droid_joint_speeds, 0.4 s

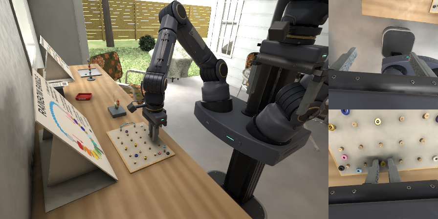R joints -8 45 12 98 -37 50 45, 470 -85 29, 0 0 -100, 0 -100 0, 18. L joints -25 -4 -11 100 -20 90 15, 341 244 305, 0 0 -100, 0 -100 0, 110. Torso joints 526. Base. Camera 765 431 466, -49 -74 -47, -85 53 5

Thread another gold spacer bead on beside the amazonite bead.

[0.00, 0.01, -0.01, 0.00, 0.00, -0.01, 0.00, 1.00, 0.00, 0.00, 0.00, 0.00, 0.00, 0.00, 0.00, 0.00, 0.000, 0.000, 0.000, 0.000]
